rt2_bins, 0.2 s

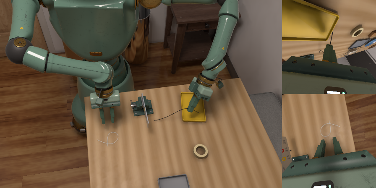R 512 81 822, 43 7 -90, 16 -99 0, 26. L 455 420 829, 47 -35 -81, 88 17 44, 0. Camera 1094 193 1808, -59 2 -81, 0 100 2

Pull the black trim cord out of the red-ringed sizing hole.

0 151 128 115 125 147 120 209 117 146 121 124 132 132 255
